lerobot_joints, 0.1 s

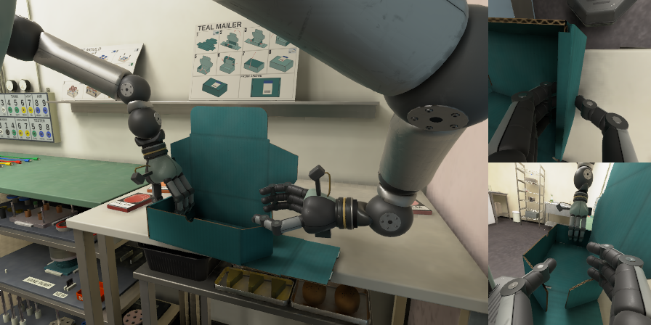R joints 45 57 -73 62 -61 74 74, 474 -276 90, 2 99 -11, 97 1 25, 47, tips 0 -30 144, 23 35 146, 0 35 146, -23 36 146. L joints 87 15 -114 92 -48 -2 71, 510 -31 38, 5 -29 -96, 9 96 -28, 14, tips 0 15 143, 23 -16 146, 0 -16 146, -23 -16 146. Torso joints 830. Base. Camera -68 -441 315, 91 35 -21, 36 -93 0
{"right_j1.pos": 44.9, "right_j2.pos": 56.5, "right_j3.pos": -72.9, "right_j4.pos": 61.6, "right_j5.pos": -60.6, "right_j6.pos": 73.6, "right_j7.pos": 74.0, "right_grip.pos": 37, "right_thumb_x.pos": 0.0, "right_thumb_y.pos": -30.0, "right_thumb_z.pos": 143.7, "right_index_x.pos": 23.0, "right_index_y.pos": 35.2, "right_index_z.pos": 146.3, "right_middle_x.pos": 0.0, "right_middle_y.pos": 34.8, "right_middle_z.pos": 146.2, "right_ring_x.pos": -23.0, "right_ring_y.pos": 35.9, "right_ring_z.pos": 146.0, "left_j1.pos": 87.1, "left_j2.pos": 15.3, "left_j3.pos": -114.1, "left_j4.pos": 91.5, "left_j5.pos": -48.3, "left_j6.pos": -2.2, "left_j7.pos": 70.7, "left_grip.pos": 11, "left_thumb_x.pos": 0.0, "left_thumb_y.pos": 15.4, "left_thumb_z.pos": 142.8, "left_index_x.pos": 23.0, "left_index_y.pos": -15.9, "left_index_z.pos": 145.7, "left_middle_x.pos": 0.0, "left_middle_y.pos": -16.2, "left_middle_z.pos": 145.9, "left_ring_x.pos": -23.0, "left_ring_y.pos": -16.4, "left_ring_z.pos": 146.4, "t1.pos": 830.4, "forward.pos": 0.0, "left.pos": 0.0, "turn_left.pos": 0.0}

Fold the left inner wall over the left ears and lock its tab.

{"right_j1.pos": 44.9, "right_j2.pos": 55.2, "right_j3.pos": -74.6, "right_j4.pos": 59.5, "right_j5.pos": -60.7, "right_j6.pos": 74.2, "right_j7.pos": 74.7, "right_grip.pos": 43, "right_thumb_x.pos": 0.0, "right_thumb_y.pos": -36.4, "right_thumb_z.pos": 144.5, "right_index_x.pos": 23.0, "right_index_y.pos": 34.9, "right_index_z.pos": 146.4, "right_middle_x.pos": 0.0, "right_middle_y.pos": 34.9, "right_middle_z.pos": 146.2, "right_ring_x.pos": -23.0, "right_ring_y.pos": 34.9, "right_ring_z.pos": 146.3, "left_j1.pos": 85.5, "left_j2.pos": 19.9, "left_j3.pos": -113.4, "left_j4.pos": 93.2, "left_j5.pos": -42.5, "left_j6.pos": -0.7, "left_j7.pos": 66.9, "left_grip.pos": 0, "left_thumb_x.pos": 0.0, "left_thumb_y.pos": -4.8, "left_thumb_z.pos": 132.9, "left_index_x.pos": 23.0, "left_index_y.pos": -6.4, "left_index_z.pos": 141.7, "left_middle_x.pos": 0.0, "left_middle_y.pos": -3.6, "left_middle_z.pos": 142.0, "left_ring_x.pos": -23.0, "left_ring_y.pos": -2.4, "left_ring_z.pos": 141.5, "t1.pos": 829.0, "forward.pos": -0.1, "left.pos": -0.1, "turn_left.pos": 0.0}
